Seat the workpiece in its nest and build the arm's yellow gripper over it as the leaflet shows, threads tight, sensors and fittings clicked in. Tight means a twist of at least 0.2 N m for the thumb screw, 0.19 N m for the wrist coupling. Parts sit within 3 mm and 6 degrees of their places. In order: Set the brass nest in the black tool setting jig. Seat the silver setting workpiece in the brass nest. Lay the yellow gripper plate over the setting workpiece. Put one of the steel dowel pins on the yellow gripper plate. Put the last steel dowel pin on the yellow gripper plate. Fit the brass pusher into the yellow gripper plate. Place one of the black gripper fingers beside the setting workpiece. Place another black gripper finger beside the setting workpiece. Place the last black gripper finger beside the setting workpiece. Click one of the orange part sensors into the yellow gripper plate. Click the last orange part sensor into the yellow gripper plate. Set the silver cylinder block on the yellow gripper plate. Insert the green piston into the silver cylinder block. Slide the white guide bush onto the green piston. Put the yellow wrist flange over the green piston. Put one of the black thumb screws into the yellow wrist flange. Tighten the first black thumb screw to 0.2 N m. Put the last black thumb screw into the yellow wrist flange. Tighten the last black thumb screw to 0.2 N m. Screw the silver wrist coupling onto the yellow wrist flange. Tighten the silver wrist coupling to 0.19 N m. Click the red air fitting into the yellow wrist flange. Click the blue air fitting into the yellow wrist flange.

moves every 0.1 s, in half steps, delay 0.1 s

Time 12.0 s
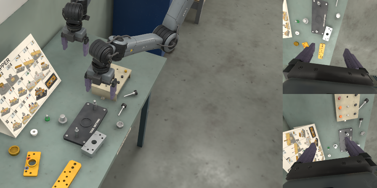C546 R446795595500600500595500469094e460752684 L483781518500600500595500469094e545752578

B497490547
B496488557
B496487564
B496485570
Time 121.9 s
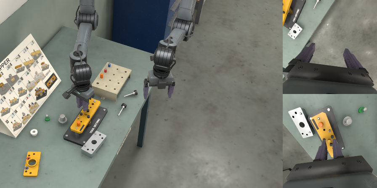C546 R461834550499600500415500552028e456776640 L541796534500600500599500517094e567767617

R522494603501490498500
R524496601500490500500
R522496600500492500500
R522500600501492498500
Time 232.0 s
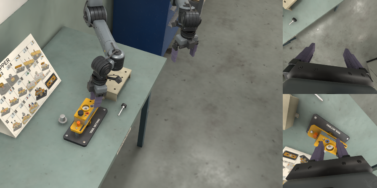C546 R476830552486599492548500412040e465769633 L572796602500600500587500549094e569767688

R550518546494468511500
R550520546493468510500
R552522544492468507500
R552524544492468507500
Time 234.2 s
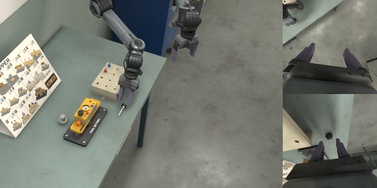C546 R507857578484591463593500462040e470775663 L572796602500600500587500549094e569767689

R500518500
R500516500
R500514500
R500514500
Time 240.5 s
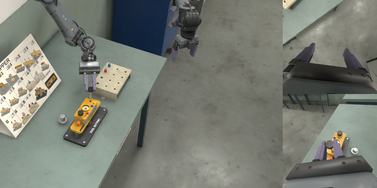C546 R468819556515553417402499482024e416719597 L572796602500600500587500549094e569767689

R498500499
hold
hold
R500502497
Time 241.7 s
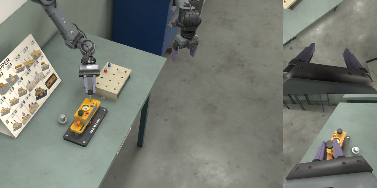C546 R467823556514554417402499483024e414723600 L572796602500600500587500549094e569767688

R500510500e498510506
R500510500e497510508
R500510500e497510508
R500510500e497508508
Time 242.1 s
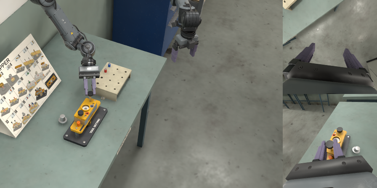C546 R467825556514553417402499483024e413726602 L572796602500600500587500549094e569767688

R500510500e498508506
R500510500e498508506
R500510500e497510508
R500510500e497508508
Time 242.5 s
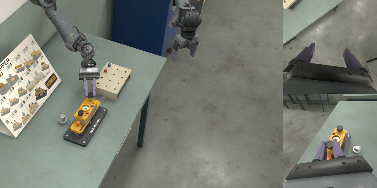C546 R467828556514554417402499483024e413728604 L572796602500600500587500549094e569767688

R500510500e497508508
R500510500e497508508
R500510500e498508506
R500508500
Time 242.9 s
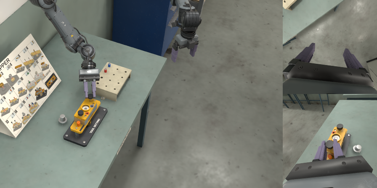C546 R467830556514554417402499483024e413730605 L572796602500600500587500549094e569767688

R500510500
R500510500
R500508500
hold
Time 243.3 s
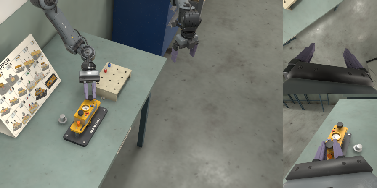C546 R467832556514553417402499483024e414732605 L572796602500600500587500549094e569767688

hold
R500500500500500500500
hold
hold
hold
R501500498500500500515
R501500498500500500512
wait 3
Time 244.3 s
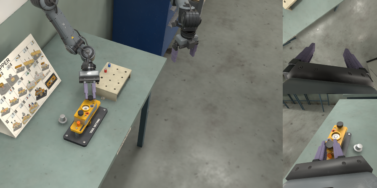C546 R467832556515553417402500483030e414732605 L572796602500600500587500549094e569767688

R500500500
R499500502503500500500
R499502502513502502500
R500504500525506504500
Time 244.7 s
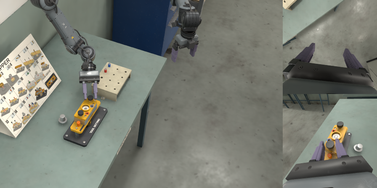C546 R467832556514555418402500483036e413730605 L572796602500600500587500549094e569767688

R500502497534508505500
R499502502539510505500
R500500503540510503500
R500500503543510503500
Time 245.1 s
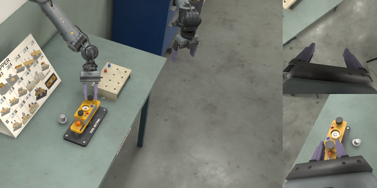C546 R467833556507575434401500489036e407721604 L572796602500600500587500549094e569767688

R499500502545510504500
R496500502548512504500
R499500504553514503500
R499500504554514501500
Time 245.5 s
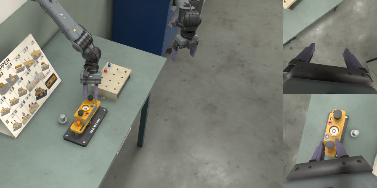C546 R467833557501593462400500497036e411719601 L572796602500600500587500549094e569767689

R500500503548512499500
R500500503538510499500
R500500503528508499500
R502500501518504499500
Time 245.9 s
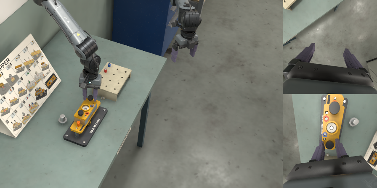C546 R467833557500600494400500506036e419721596 L572796602500600500587500549094e569767689

hold
hold
hold
R501500498500502500464
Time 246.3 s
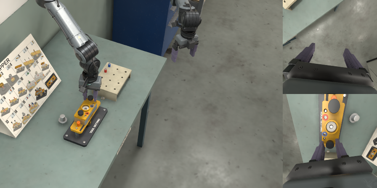C546 R467833558500600500400500507036e420721596 L572796602500600500587500549094e569767688

hold
R500500500500500500500
hold
hold
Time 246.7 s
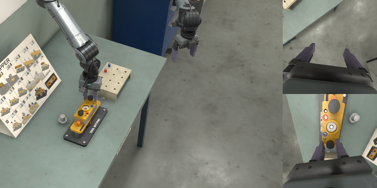C546 R467833558500600500400500508035e420721596 L572796602500600500587500549094e569767688

hold
R500500500500502500500
R500500500500532500500
R500500500500570500500e503506500
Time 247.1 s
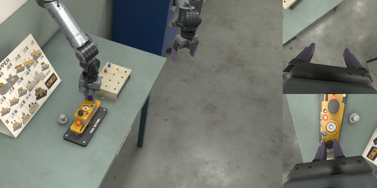C546 R467833558500600500401500512024e420721596 L572796602500600500587500549094e569767688

R500500500500588500500
R500500500500592500500
R501500498500592500500
R501500498502592501500
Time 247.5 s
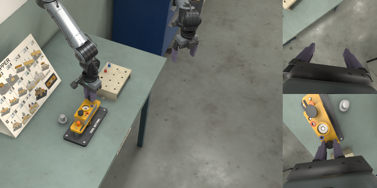C546 R467833558500600500430500571024e419723597 L572796602500600500587500549094e569767688

R501500498500594500500
R500500500500594500500
R500500500501592498500
R501500498500592500500
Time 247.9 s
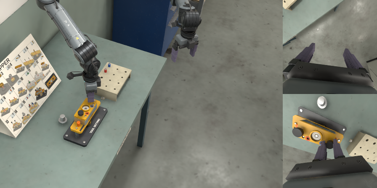C546 R467833558500600500494500600024e419727599 L572796602500600500587500549094e569767688

R501500498500592500500e502510504
R501500498501592498500
R501500498501592498500
R501500498500590500500
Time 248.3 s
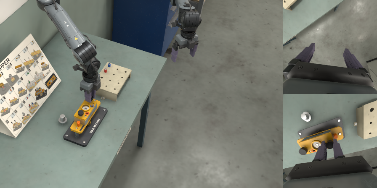C546 R467833558500600500561500579024e419729601 L572796602500600500587500549094e569767688

R501500498500562500500
hold
hold
R501500498500500500514
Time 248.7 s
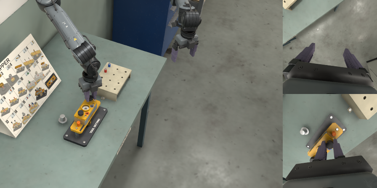C546 R467833558500600500585500553024e419730601 L572796602500600500587500549094e569767688

R501500498500500500510
hold
hold
R499500502501496498500
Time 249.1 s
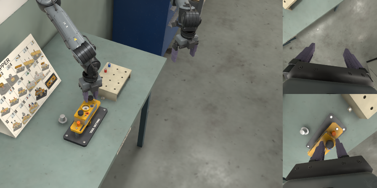C546 R467833557500600500585500552034e419731601 L572796602500600500587500549094e569767688

R499500502501464498500
R498500499500420500500
R500500500498398499500e500478487
R502500501500396500500
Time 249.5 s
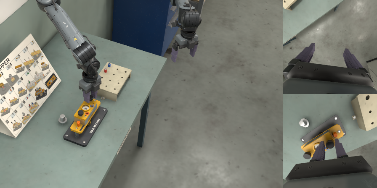C546 R467833558500600500549500587034e419728600 L572796602500600500587500549094e569767688

R500500500500396500500
R500500500500396500500
R497500500500396500500
R500500500500396500500
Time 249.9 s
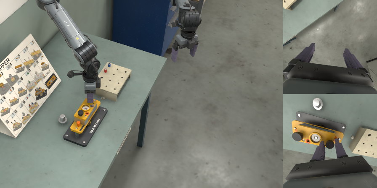C546 R467833558500600501471499596034e419725598 L572796602500600500587500549094e569767689

R500500500500396500500
R500500500500396500500
R501498498498396499500
R500498500498396499500
